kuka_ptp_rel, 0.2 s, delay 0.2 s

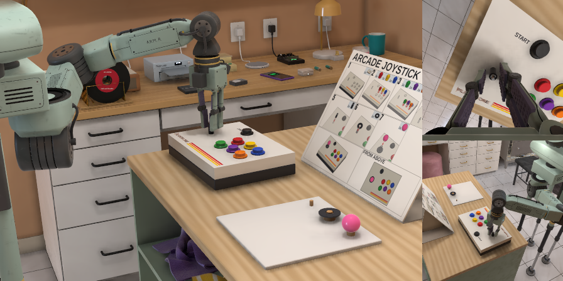R joints -71 104 74 102 -107 -103 117, 678 143 90, 0 0 -100, 47 -88 0, 25. Torso joints 584. Base. Camera -41 -1439 602, 39 87 -31, 90 -43 -5

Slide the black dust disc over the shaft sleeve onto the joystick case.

PTP_REL {A1 0.31, A2 0.85, A3 -1.22, A4 -1.10, A5 -0.91, A6 -1.23, A7 0.21}
